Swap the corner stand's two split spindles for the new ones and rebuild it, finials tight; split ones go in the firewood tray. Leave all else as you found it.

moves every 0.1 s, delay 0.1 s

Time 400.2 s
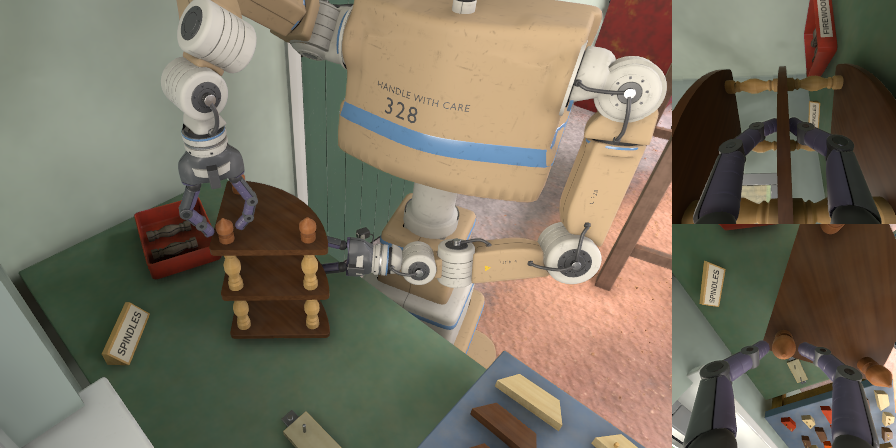C541 R455627395501600500586499550033t500475646i500525646e449542449 L481667419401500511500600500005t500511645i500489645e606653407

R501498501499444500500e501501499
R501498501500444501500e500502498
R501499501500443500500
R501499501500444500500e501501498
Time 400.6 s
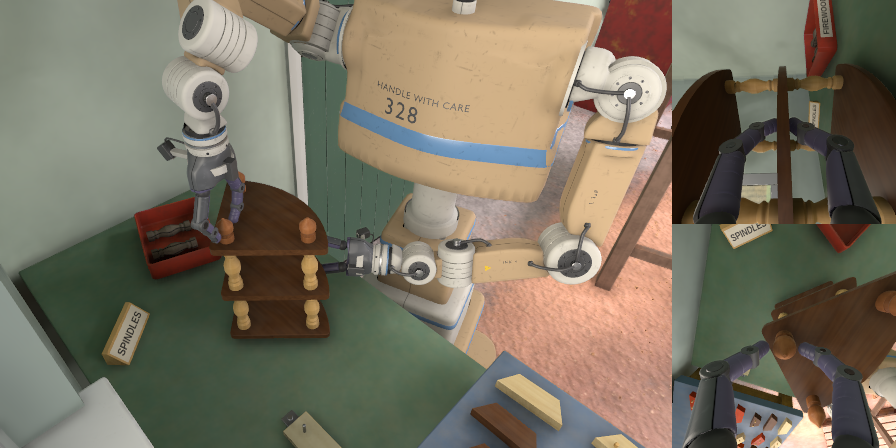C541 R455627395500600500521499598033t500475646i500525646e450542449 L481667419401500511500600500005t500511645i500489645e606653407

R501499501499443500500
R501498501499444500500e500502499
R501498501500443500500e500503498
R501499501500443500500
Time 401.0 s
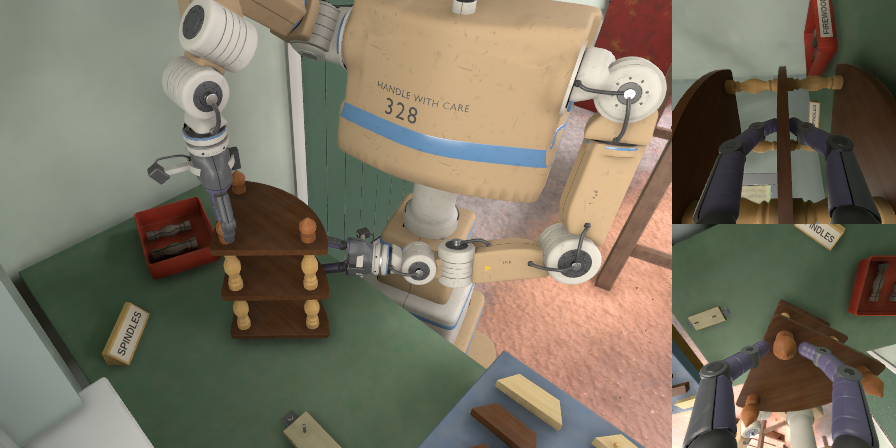C541 R455627395500600500433500574033t500475646i500525646e449542449 L481667419401500511500600500005t500511645i500489645e606654407

R502499500500444500500e501501498
R502498501499443500500
R501499501499443500500e499502498
R501498501500446500500
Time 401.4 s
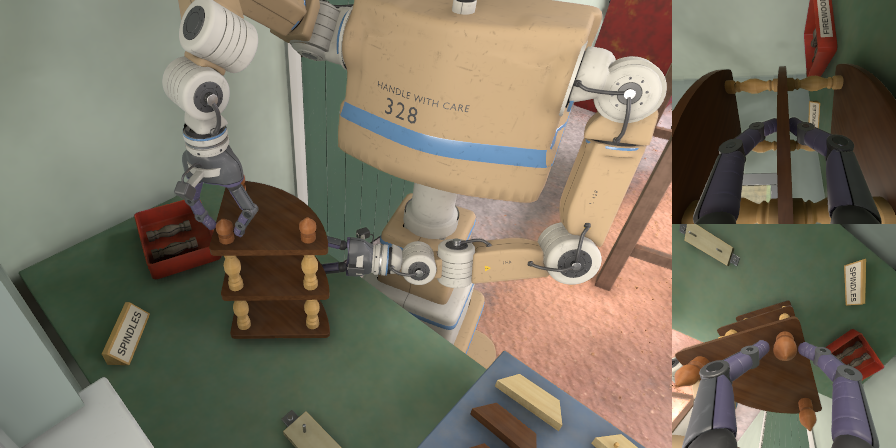C541 R455627395500600500400500501033t500475646i500525646e450542449 L481667419401500511500600500005t500511645i500489645e606653407

R501499501500466500500
R501498500500488500500
hold
hold
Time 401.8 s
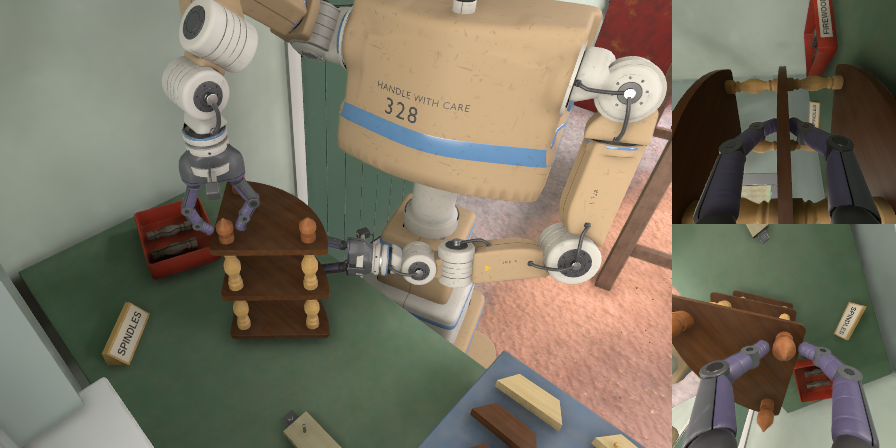C541 R455627395500600500402500480033t500475646i500525646e450541449 L481667419401500511500600500005t500511645i500489645e606653407

R502500502t500505500i500496500
hold
R501500502i500496500
R501499501500504500500t500505500i500496500
